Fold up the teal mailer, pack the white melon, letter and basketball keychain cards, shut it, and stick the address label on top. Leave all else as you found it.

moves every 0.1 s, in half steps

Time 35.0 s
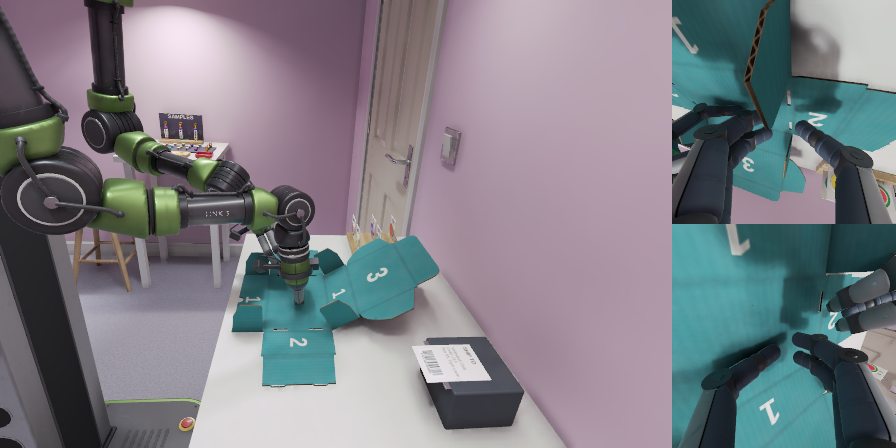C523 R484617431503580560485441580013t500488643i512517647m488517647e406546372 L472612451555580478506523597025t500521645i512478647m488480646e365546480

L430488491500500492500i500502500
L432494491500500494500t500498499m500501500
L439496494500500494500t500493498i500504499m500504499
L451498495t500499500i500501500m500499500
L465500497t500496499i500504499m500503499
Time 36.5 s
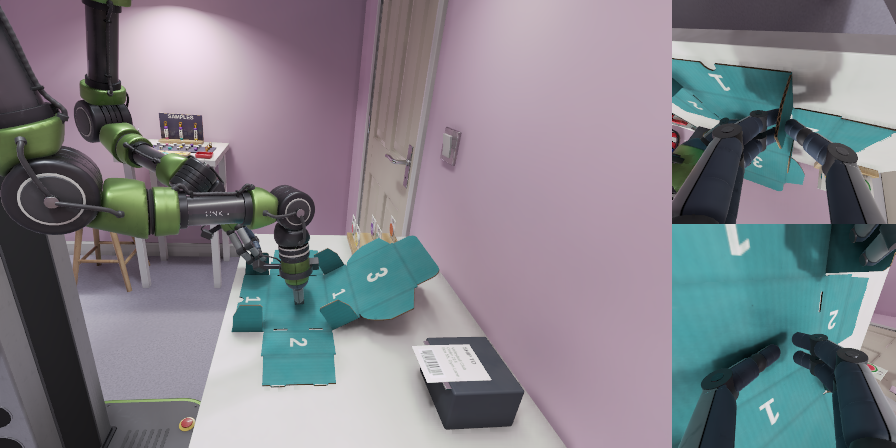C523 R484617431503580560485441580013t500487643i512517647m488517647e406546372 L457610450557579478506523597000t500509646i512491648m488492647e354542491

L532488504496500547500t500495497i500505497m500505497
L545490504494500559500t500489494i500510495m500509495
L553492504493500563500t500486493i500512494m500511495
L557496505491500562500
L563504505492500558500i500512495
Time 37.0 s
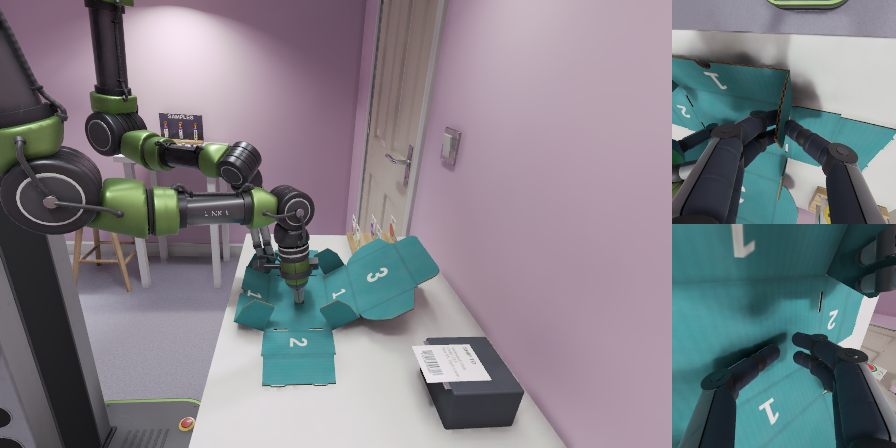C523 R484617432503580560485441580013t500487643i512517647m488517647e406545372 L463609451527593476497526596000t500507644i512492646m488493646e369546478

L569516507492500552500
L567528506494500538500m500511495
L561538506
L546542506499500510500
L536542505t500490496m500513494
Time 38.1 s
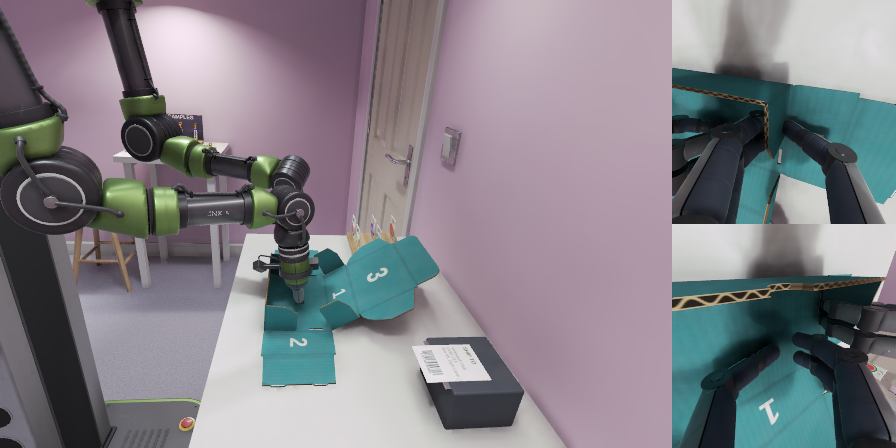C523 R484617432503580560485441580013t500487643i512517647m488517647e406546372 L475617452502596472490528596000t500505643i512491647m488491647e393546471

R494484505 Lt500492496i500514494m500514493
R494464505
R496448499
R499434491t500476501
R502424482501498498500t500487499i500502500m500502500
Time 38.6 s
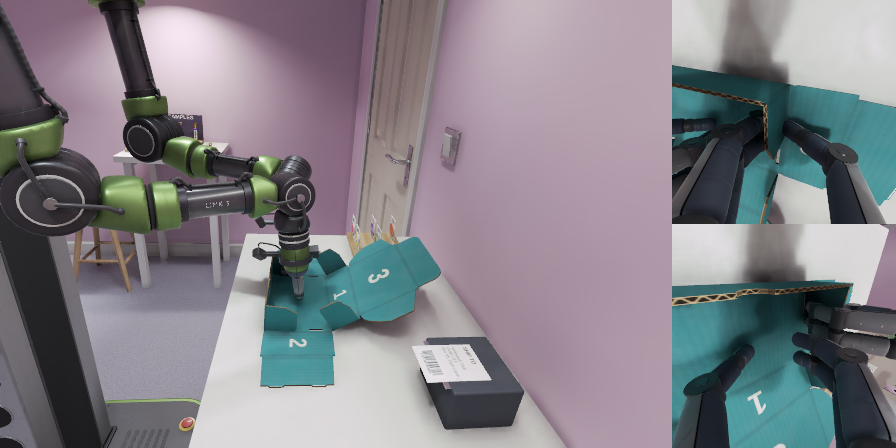C523 R483611432503581559486442580043t500457649i512517647m488517647e404546372 L476617452503596472490528596000t500505643i512491646m488492647e393546471

R509424450504492489500t500515499 L500506500
R517432413507486477500t500505499
R522442383510482469500t500500498i500494497m500494497
R523450367511478466500t500491497i500505500m500505500
R521460360509478463500t500502498 Lt500493498m500514493
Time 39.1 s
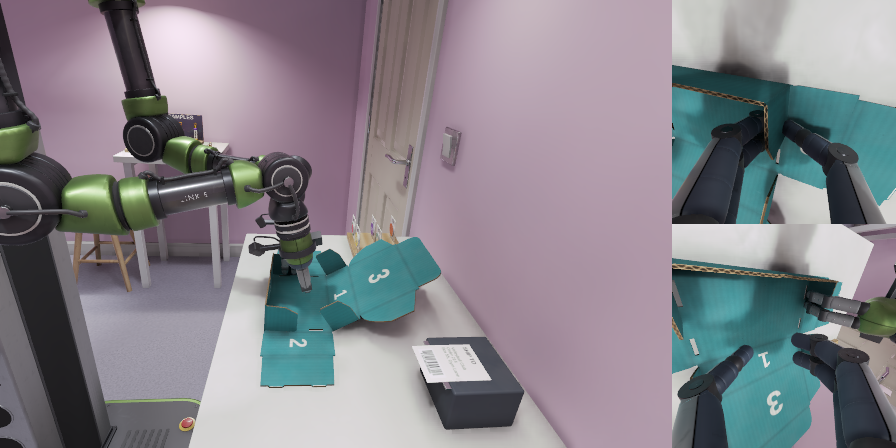C523 R487596416508577563471441575045t500455647i512516645m488516645e395547366 L476617452503596472490528596000t500506643i512491646m488492647e393546471

R515470358510478461500t500509498i500509501m500509501
R509480356510478461500t500511500
R506488355509480463500t500512499i500505500m500505500
R502496352509480463500t500505499i500499499m500499499
R500500360507482464500t500512497i500491498m500491498
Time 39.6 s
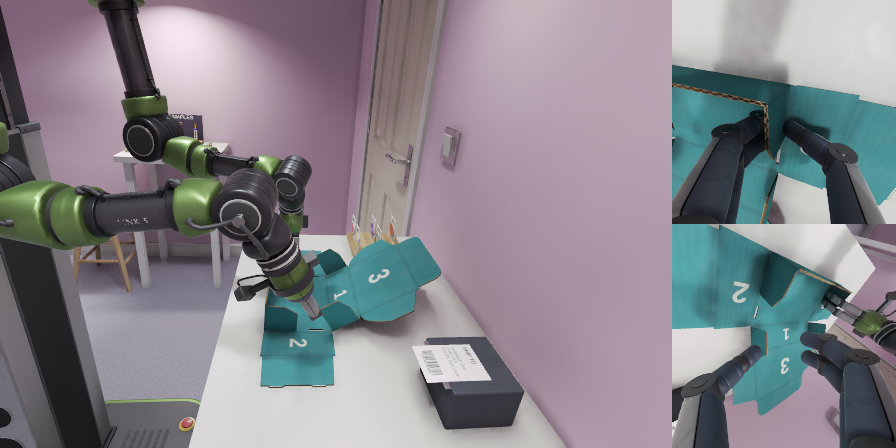C523 R489592387516569570445447565041t500468645i512526646m488526646e384547364 L476617452503596472490528596000t500506643i512492646m488492647e394546471

R499502397505486472500t500501500i500501500m500501500
R498502441t500508499i500498500m500498500
Rt500499501i500507501m500507501
Rt500499501i500505501m500505501
hold
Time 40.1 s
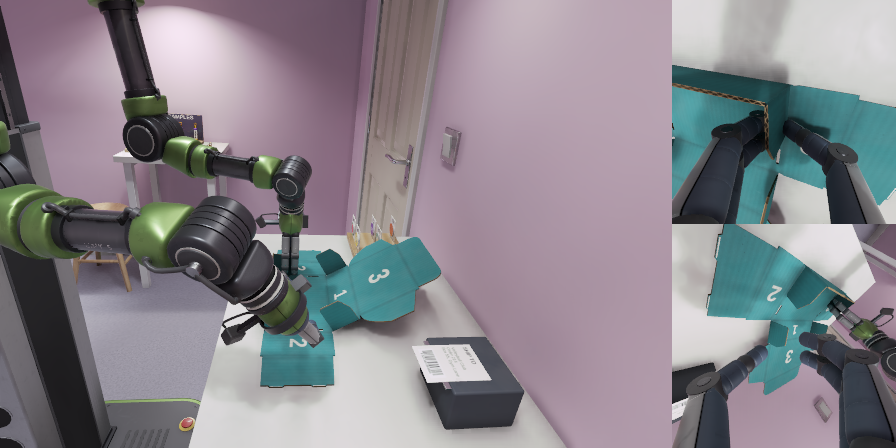C523 R488592374520565573436453560036t500473645i512526646m488526646e382547366 L476617452503596472490528596000t500506643i512492646m488492647e394546471

hold
hold
Rt500488502i500512502m500512502 Lt500493498i500514493m500515492
Rt500464501i500534501m500534501
Rt500442491i500554493m500554493
Rt500439480i500560482m500560482
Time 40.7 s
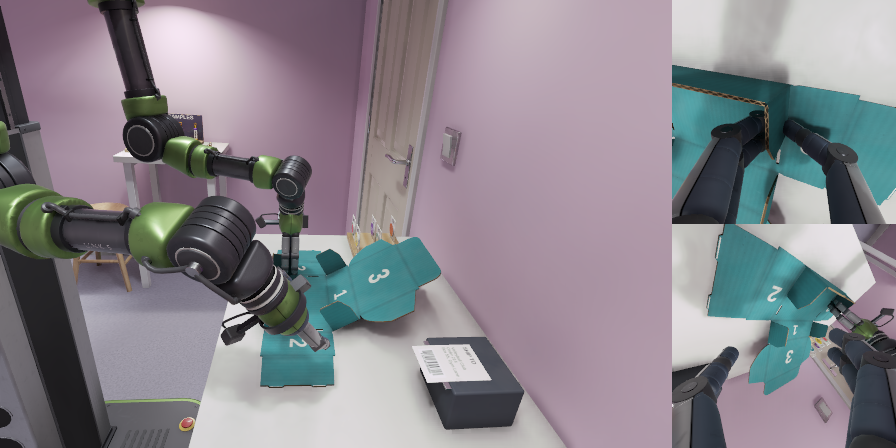C523 R488592374520565573436453560122t500428644i512567647m488567647e382547366 L476617452503596472490528596000t500506644i512492646m488492647e394546471

Rt500458480i500544481m500544481
Rt500479486i500525485m500525485
hold
hold
R506504502486514491500t500500499i500501499m500501499 Lt500490496i500516492m500517490
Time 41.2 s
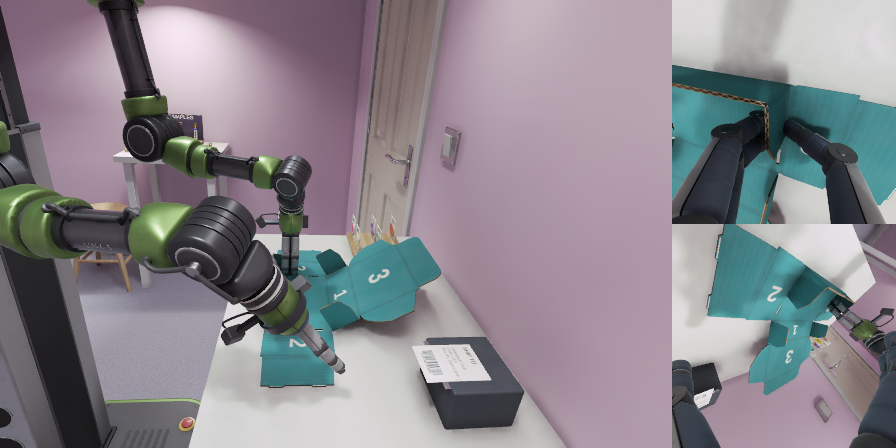C523 R489592374521566573436453561126t500397627i512601629m488601629e382547366 L476617452503596472490528596000t500506644i512492646m488492647e394546471

R515508500472528481500t500500501 Lt500481490i500523487m500524485
R520510502461534469500 Lt500479488i500525486m500526484
R523510501458534460500 Lt500479488
R522512503459526451500 Lt500479489i500525486m500526484
R522512503462516446500 Li500526486
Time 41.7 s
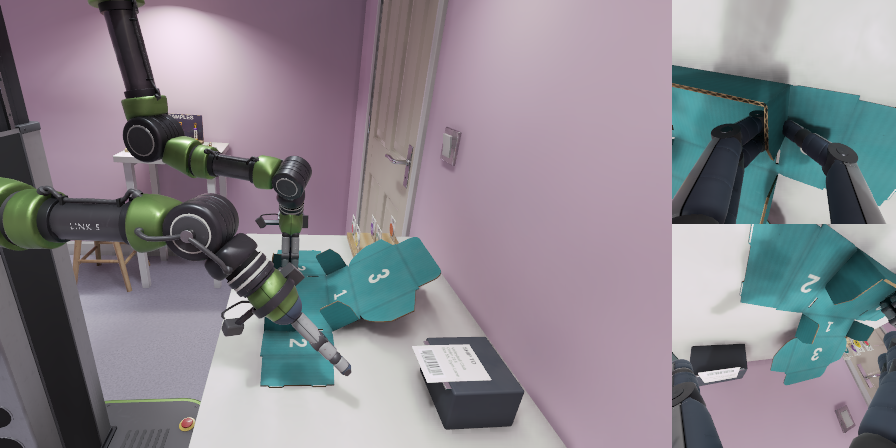C523 R494595373549573547444485582126t500397628i512601630m488601630e372545365 L476617452503596472490528596000t500505643i512492646m488492646e394546471

R521516507468502442500
R518518508474490442500
R515524513482474444500
R511530518488460450500
R504534522495450455500
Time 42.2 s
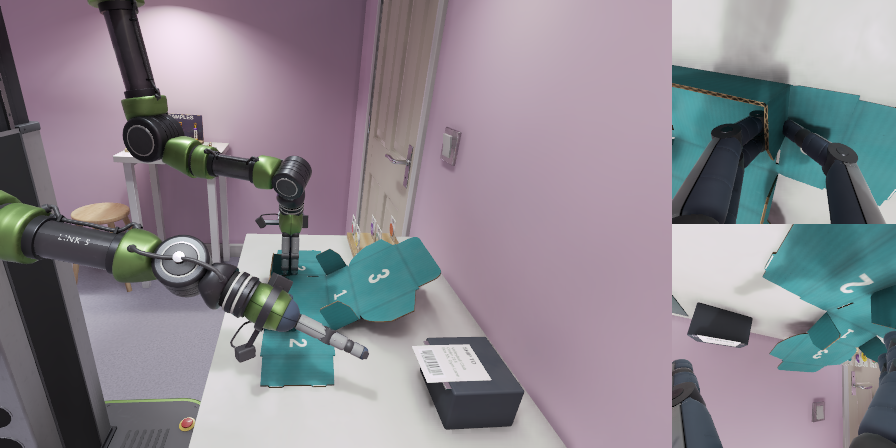C523 R498599375569558544436520574126t500398628i512601630m488601630e366544364 L476617452503596472490528596000t500505643i512492646m488492646e394546471

R499536523499444458500
R493532523504442468500
R488528524507440479500
R483524526509438497500
R481524528508436513500
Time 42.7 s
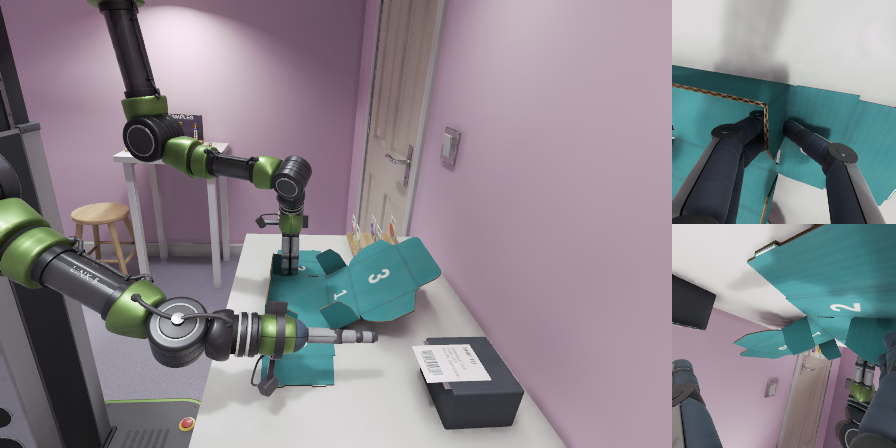C523 R497605380555545571416531545126t500398628i512601630m488601630e376546367 L476617452503596472490528596000t500505643i512492646m488492646e394546471

R480522525506438527500 Lt500480490m500527484
R480522523503440537500
R481518521499444544500
R483516520493448548500
R484514518488452553500
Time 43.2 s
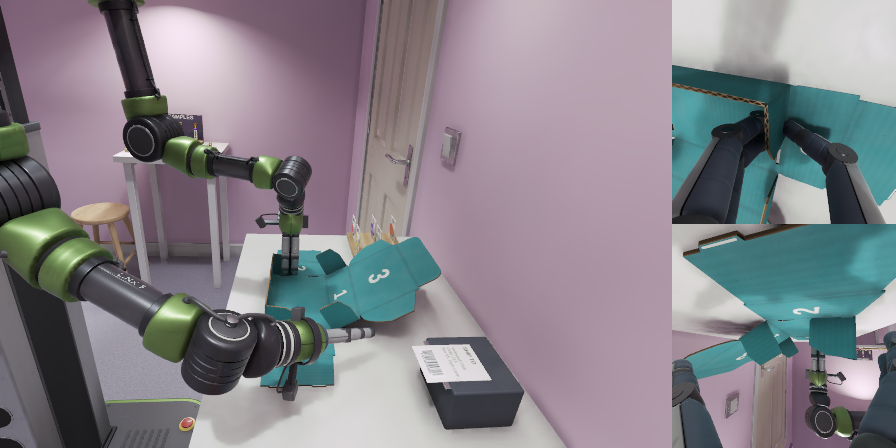C523 R493609385516551585401510512126t500398628i512601630m488601630e391547364 L476617452503596472490528596000t500506643i512492646m488492646e394546471

R485514522486458552500
R486522538489470541500
R491532556494482527500t500500499i500502499
R492536567497492516500
R493530569497498510500
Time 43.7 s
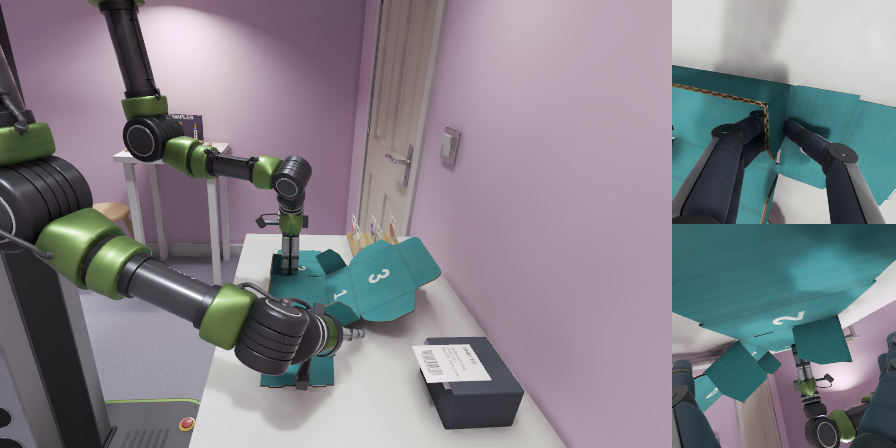C523 R490614394484555582402483492126t500398627i512603628m488601630e403546361 L476617452503596473490528596000t500506643i512492646m488493646e393546471

R493522563t500499499 Li500526485m500527483
R495512555499500502500
R494502538501500498500
R495492524501500496500t500503503i500495503m500498502
R497488510502500494500t500505504i500496503m500496503
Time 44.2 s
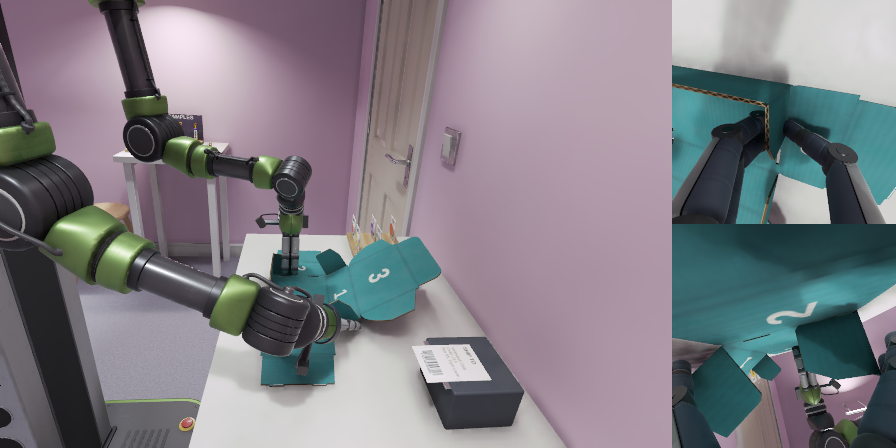C523 R489616402483556581402482492126t500397627i512602629m488601629e403546363 L476617452503596472490528596000t500506643i512492646m488493646e393546471

R497486503502500494500m500496503
R497488501502500492500
R498490499502500492500t500503503i500499501
R498490499502500492500t500503502i500498501m500497502
R497490497502498492500t500503502
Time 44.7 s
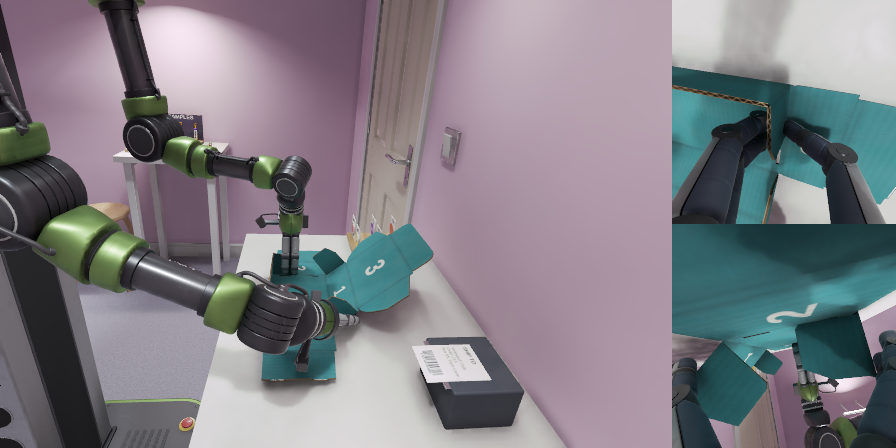C523 R489614402486555582401487492126t500401630i512598632m488598632e401547363 L476617452503596472490528596000t500506643i512492646m488493646e393546471

R495490496 Lt500481490m500528482
R493490496500498494500t500504503i500498501m500497502
R491490495t500505503i500497502m500496502
R489492495499500496500t500506504i500497502m500496503
R491494495501500496500t500506504i500496502m500496502
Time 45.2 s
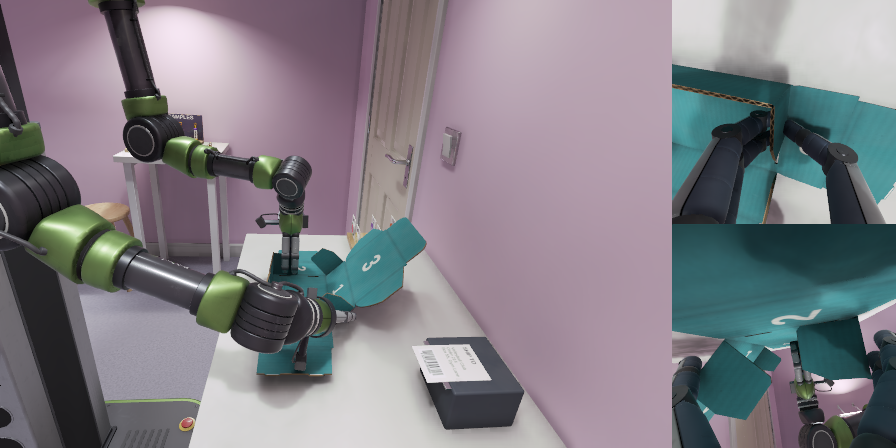C523 R488612401488556582401490492126t500405632i512595634m488593635e398547363 L476617452503596472490528596000t500506643i512493646m488493646e393546471

R492496498t500507505i500495503m500495503
R494498500t500508505i500495503m500495503
R494498500t500512507i500491505m500491505
R492498500t500514507i500490505m500489505
R492498500502498501500i500491504m500490505
